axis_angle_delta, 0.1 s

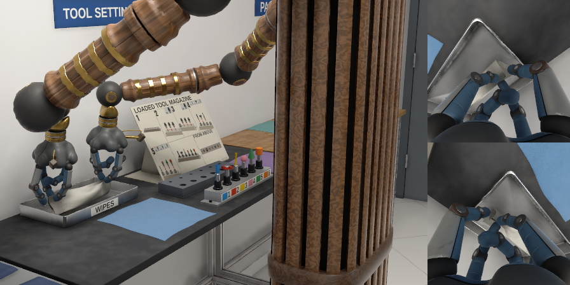R 729 -137 71, 13 0 -99, 1 100 0, 0, tips 0 -39 179, 9 -1 177, 0 -26 113, -9 1 177. L 749 64 65, 13 0 -99, 1 100 0, 0, tips 0 40 179, 10 -1 177, 0 26 113, -10 0 177. Base. Camera -569 1227 648, 52 -82 -24, -84 -54 0

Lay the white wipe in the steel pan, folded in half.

right position: -0.6 0.0 -0.6; rotation: -0.07 1.00 -0.01 2.3; thumb: 0.0 0.0 0.0; index: -0.8 0.1 -0.4; middle: 0.0 0.0 0.0; ring: 0.8 -0.1 -0.5
left position: -0.7 0.1 -0.6; rotation: 0.08 1.00 0.01 2.6; thumb: 0.0 0.0 0.0; index: -0.8 0.0 -0.4; middle: 0.0 0.0 0.0; ring: 0.9 0.0 -0.5
